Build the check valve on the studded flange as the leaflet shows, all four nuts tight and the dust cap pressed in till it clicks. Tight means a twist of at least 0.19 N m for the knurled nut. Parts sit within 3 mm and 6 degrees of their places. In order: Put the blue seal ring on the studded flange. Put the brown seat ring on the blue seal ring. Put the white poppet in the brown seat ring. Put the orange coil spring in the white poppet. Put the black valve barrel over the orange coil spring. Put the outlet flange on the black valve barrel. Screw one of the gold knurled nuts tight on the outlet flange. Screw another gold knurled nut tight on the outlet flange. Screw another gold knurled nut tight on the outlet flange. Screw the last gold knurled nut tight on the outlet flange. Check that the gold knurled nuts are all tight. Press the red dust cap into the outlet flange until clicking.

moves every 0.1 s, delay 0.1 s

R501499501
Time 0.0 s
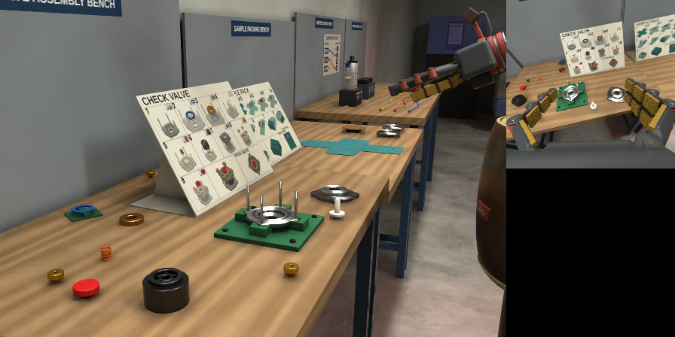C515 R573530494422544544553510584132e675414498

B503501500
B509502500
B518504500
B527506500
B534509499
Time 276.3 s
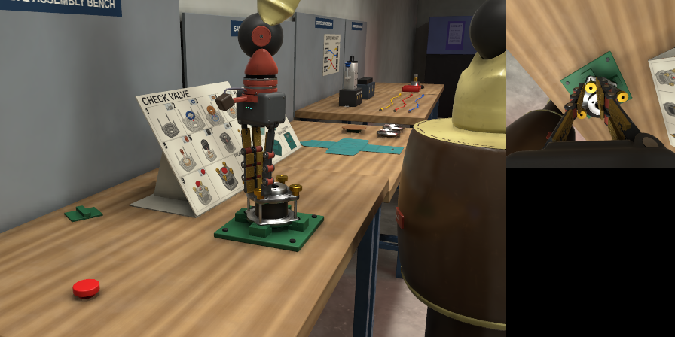C515 R503572477501600500447500585023e560414480

R501498503
hold
R501498503501500500511
hold
hold
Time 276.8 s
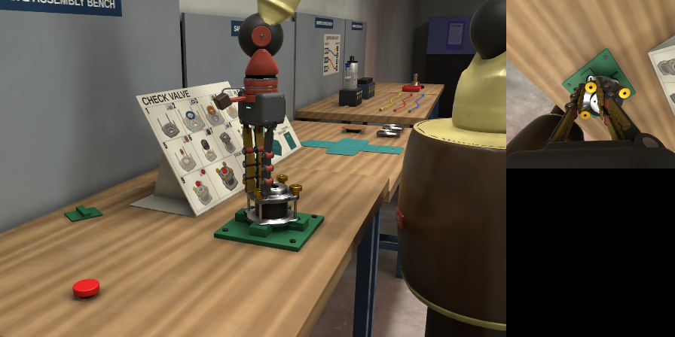C515 R503572477500600500448501586023e560414480

hold
hold
hold
hold
R501499499
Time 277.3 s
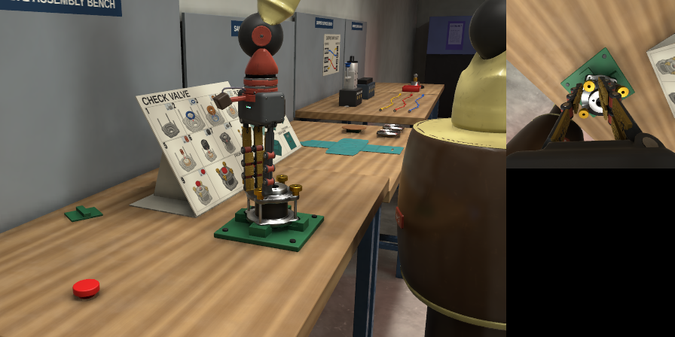C515 R503571478500600500448500585034e561414480

R501497500500499500500
R501489501500496500500
R500482504500490500500
R499485507500477501500
R499494510500465500500
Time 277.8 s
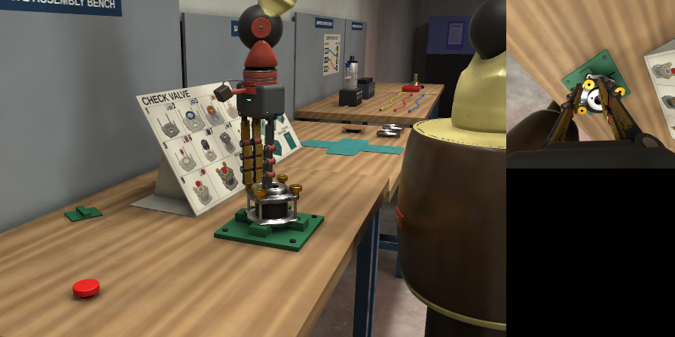C515 R503567479500600500434500575034e564412481

R497499512500457500500
R496499512500454500500
R496499512500452500500
R497498513500452500500
R498498513501452500500
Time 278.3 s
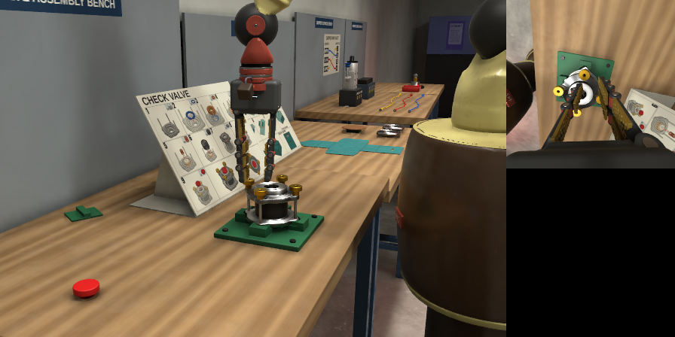C515 R500567485500600500400500503034e562412484

R498498513501452500500
R497499513500452500500
R497499513500452500500
R497499512500452500500
R497499512501453500500
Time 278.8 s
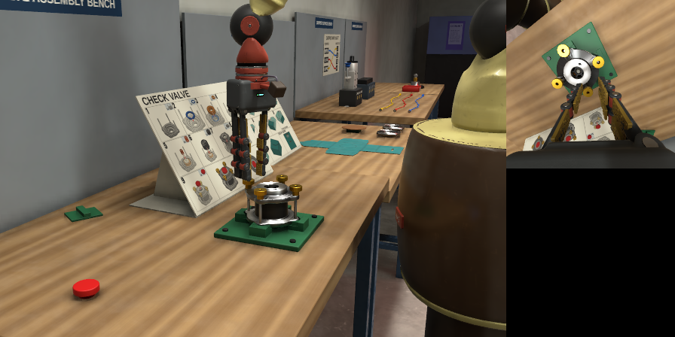C515 R498567491500600500440500420034e561413486

R498499512501456500500
R499499510500461500500
R499500508500470500500
R499501506500480500500
R500500503500490500500
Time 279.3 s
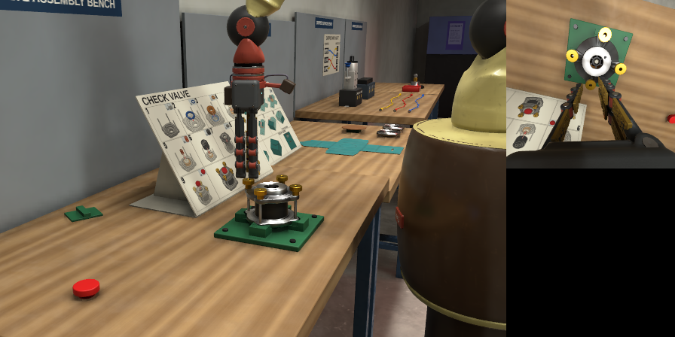C515 R497568496501600500492500400034e559414489

hold
hold
R501498501500500501500
hold
hold
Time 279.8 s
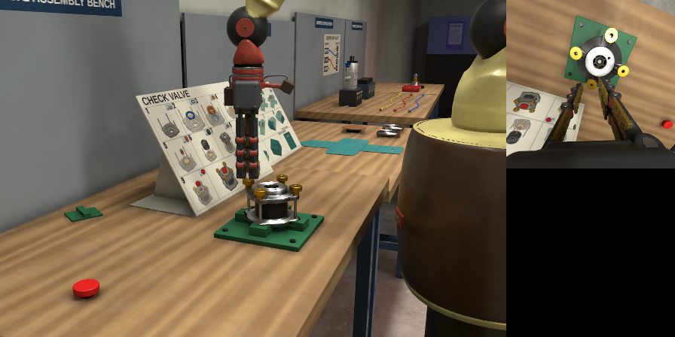C515 R497568496500600500493500400034e560414489

R501499500
hold
hold
hold
R501502500
R501506498
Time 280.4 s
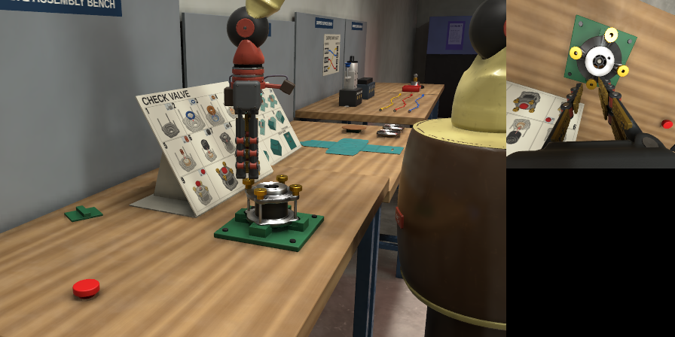C515 R497568495500600500493500400034e559414489

R501508498
R501506500500500500466
R501503501
hold
hold
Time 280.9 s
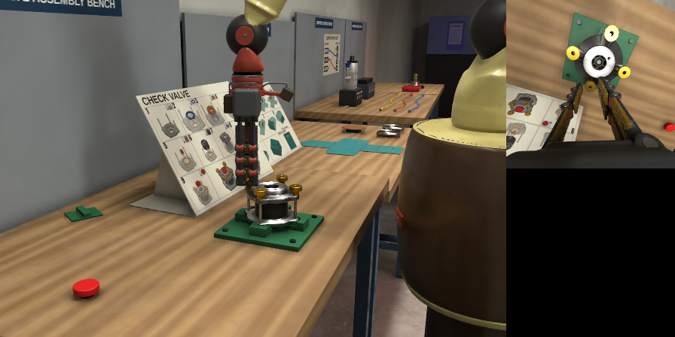C515 R497571495500600500493500400033e557416489

hold
hold
hold
hold
R502498500500503500500
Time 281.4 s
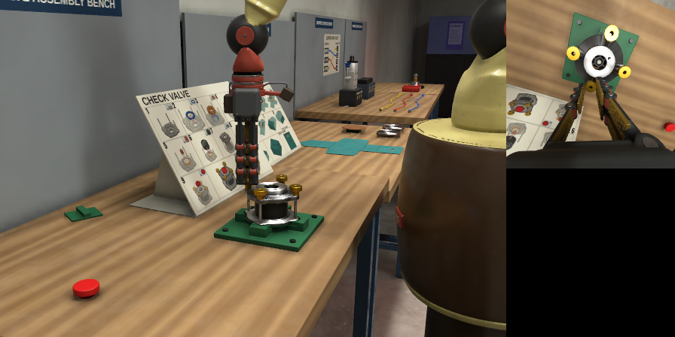C515 R497571495500600500492500400023e557416489

R502498500500523500500
R501498500500544500500
R501499500499556500500
R501499501499558500500
R501499501500558501500
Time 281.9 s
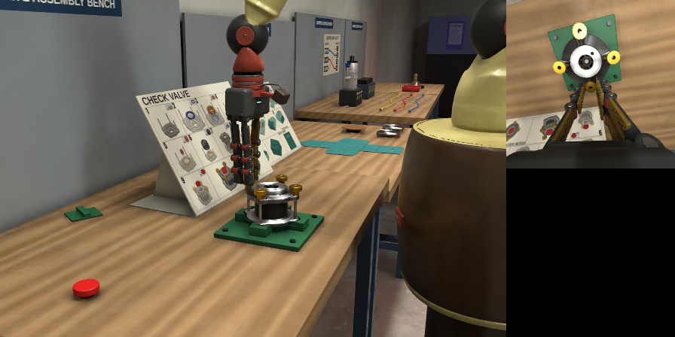C515 R497571495500600500428500431024e557416489

R501499500500558500500
R501498500500558500500
R500498501499559500500
R501498500500559501500
R501498501500558501500
